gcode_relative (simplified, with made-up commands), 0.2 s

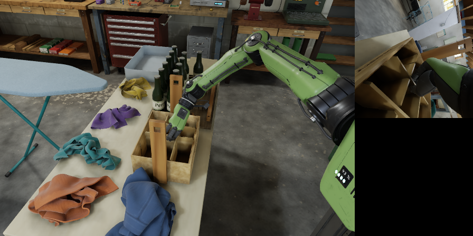R 442 -485 102, 50 -9 -86, 30 95 8, 0, tips 16 39 124, 25 52 126, 7 53 125, -10 43 56. Base. Camera 516 248 773, -11 -78 -61, -99 14 1

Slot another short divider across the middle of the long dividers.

G91 G1 X0.0 Y0.0 Z0.0 A0.0 B0.0 C0.0 S0.4
M100 (thumb) -2.1 -15.1 5.1
M100 (index) 2.4 7.8 3.0
M100 (middle) 0.3 5.6 2.5
